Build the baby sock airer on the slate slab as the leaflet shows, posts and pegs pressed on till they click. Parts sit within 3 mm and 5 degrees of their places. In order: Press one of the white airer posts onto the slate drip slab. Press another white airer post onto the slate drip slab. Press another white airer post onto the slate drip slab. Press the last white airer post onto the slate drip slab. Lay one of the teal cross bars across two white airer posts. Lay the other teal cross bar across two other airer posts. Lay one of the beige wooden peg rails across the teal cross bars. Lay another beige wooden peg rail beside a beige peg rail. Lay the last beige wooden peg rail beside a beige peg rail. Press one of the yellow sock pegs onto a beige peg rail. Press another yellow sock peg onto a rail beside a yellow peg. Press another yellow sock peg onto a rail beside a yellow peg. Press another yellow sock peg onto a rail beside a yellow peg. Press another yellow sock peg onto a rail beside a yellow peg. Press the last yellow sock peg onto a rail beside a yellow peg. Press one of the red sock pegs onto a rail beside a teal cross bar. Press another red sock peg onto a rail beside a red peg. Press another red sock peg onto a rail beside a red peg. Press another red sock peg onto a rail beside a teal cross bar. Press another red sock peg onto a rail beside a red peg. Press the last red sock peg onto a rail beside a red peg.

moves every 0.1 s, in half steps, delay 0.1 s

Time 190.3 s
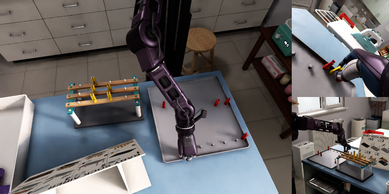C558 R533695308500600496517496401000t513529605i513547606m506536562r492534555l482532550e493611373

Rt501506498i502493497m500500498r500500499l501501499
Rt501507497i502493496m500500497r500500497l501501498
R501490503t501513496i501492497
R501474503t501512497m500500497l500500498
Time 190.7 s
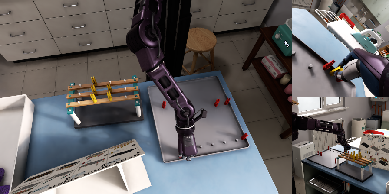C558 R532695308500600496517496401000t512529604i514545606m506537560r492534553l482533548e493610373

R501448503t501510498r500500498l500500498
R498424506i502489497m500500497r500500498e468446493
R485408516e445432502
R469400528500502500500m500500497r500501498l500501498e426428511
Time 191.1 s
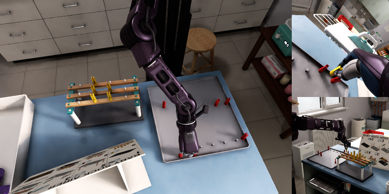C558 R532683309500600496516496401000t512530605i514545606m506537557r492534551l482533546e487601372

R452400543e408436523
R442404552500502500500e401440535
R435412560500502500500e399452545
R431418563t502510497i501491497m500501499r500501499
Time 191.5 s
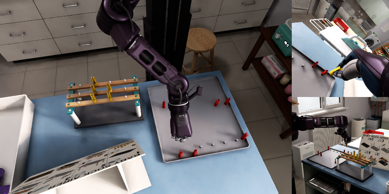C558 R521664317500600495515495401000t512529605i514545606m506537555r492535549l482534544e469590378

R428422566502502501500
R425428567502502501500
R422430570502504501500
R419434571
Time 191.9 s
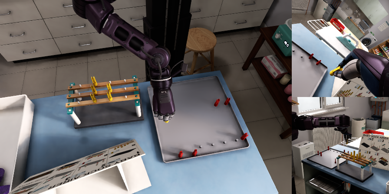C558 R507650330500600495513495401000t512529605i514545606m506538554r492535549l482534544e450586392

R419440571502504501500
R416444574e427536611
R416452574502502501500e437550617
R413456577500502500500e448560621
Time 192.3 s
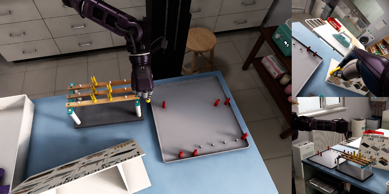C558 R491639343500600495511495401000t512529605i514545606m506538554r492535549l482534544e436592412

R412464579501504498500
R409474580502504501500
R409488580502504501500e480532628
R409504580t503511497i501492497
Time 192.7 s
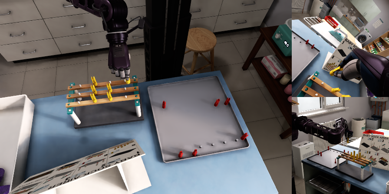C558 R474634358501600495509495401000t512529605i514545606m506538554r492535549l482534544e430602436

R413528575502504501500
R425554562
R444574548e514522583
R464582531e514526555
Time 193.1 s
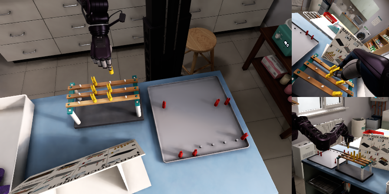C558 R459643371501600495507495400000t513528605i514543605m506538554r492535549l482534544e431606458

R483574515e511526531
R495560507
R501542503
hold
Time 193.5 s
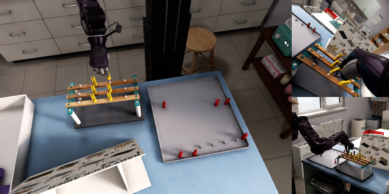C558 R457655373501600495507495400000t513528605i514543605m506538554r492535549l482534544e433610462

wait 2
Ri501494498
hold
R503500497
R506500496
hold
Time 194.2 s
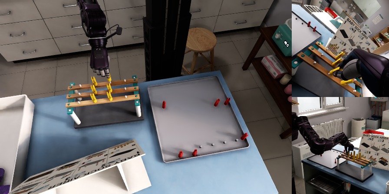C558 R457656373501600495507495400000t513528605i514544605m506538554r492535549l482534544e433610462

hold
hold
R503500499502502501500
R503500497507502505500
R504502495509502506500
